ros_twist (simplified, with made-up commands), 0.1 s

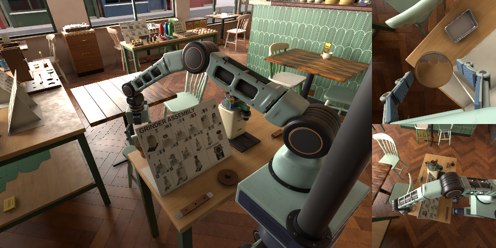R 640 214 100, -1 -1 -100, -50 -86 1, 112. Base. Camera -136 486 734, 68 -46 -57, -58 -82 -3

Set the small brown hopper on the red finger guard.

twist: {linear: {x: 0.000, y: 0.000, z: 0.000}, angular: {x: 0.00, y: 0.00, z: 0.00}}
gripper: {position: 0.082}
cmd_vel: {linear: {x: 0.000, y: 0.000}, angular: {z: 0.00}}
